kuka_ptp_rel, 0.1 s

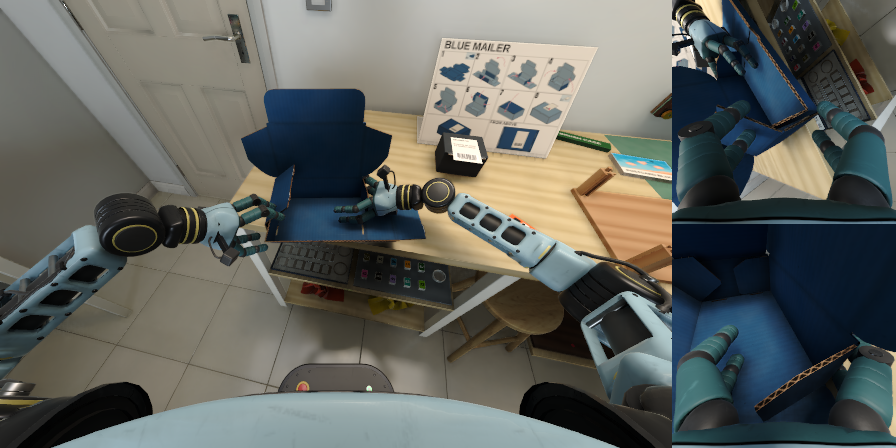R joints 47 46 -61 95 115 -34 31, 538 -31 829, 30 89 -36, 95 -32 0, 95, tips 19 -56 131, 19 56 131, -19 56 131, -19 -56 131. L joints -3 63 -2 141 73 -60 -5, 412 152 875, 46 -59 -66, -41 52 -75, 69, tips 18 42 131, 19 -43 131, -19 -41 131, -19 41 131. Torso joints 574. Base. Head 0 53. Camera 124 0 1266, 60 0 -80, 0 -100 0

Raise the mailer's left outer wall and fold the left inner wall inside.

R: GRIP(94.2)
L: PTP_REL {A1 3.49, A2 -1.15, A3 -2.74, A4 -1.44, A5 -0.25, A6 -1.60, A7 0.14}
L: GRIP(68.0)
L: SET_index({index_x 0.0, index_y 1.5, index_z 0.0})
